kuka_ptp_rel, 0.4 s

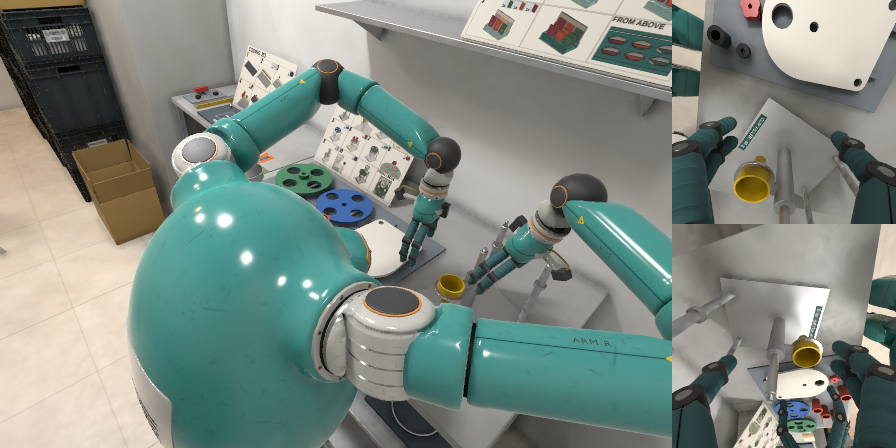R joints 86 82 -66 119 -73 75 67, 404 -208 224, 9 27 -96, -98 19 -4, 105, tips 0 -62 146, 12 60 147, -12 60 147. L joints 113 34 -93 98 -72 73 96, 396 -22 173, 0 0 -100, 97 24 0, 104, tips 0 61 146, 12 -59 147, -12 -59 147. Torso joints 486. Base. Camera -203 -383 748, 53 58 -62, 76 -65 4

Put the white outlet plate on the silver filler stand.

R: PTP_REL {A1 4.23, A2 -18.66, A3 -4.64, A4 -3.43, A5 -8.79, A6 2.80, A7 10.90}
R: GRIP(94.8)
R: SET_thumb({thumb_x 0.0, thumb_y -1.2, thumb_z -0.4})
R: SET_index({index_x 0.0, index_y -0.1, index_z -0.3})
R: SET_middle({middle_x 0.0, middle_y 0.0, middle_z -0.3})
L: PTP_REL {A1 -4.57, A2 12.67, A3 -3.46, A4 7.94, A5 -4.15, A6 -2.77, A7 -11.79}
L: GRIP(104.1)
